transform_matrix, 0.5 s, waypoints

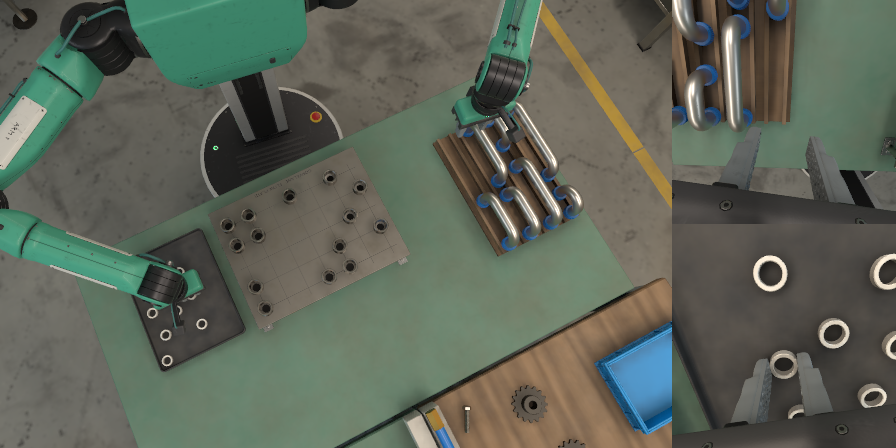R 555 -291 882, -1 -1 -100, 14 -99 1, 24. L 435 441 1077, 0 0 -100, 0 -100 0, 42. Base. Camera 784 20 2081, -23 7 -97, 32 95 -1
right matrix: 0.990 0.140 -0.009 0.555 0.139 -0.990 -0.008 -0.291 -0.010 0.007 -1.000 0.882; gripper: 0.024
left matrix: 1.000 -0.001 -0.004 0.435 -0.001 -1.000 -0.002 0.441 -0.004 0.002 -1.000 1.077; gripper: 0.042
base: 0.000 0.000 0.000

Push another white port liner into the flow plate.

right matrix: 0.990 0.140 -0.009 0.572 0.139 -0.990 -0.009 -0.196 -0.010 0.007 -1.000 0.966; gripper: 0.019
left matrix: 1.000 -0.002 -0.003 0.435 -0.002 -1.000 -0.002 0.442 -0.003 0.002 -1.000 1.077
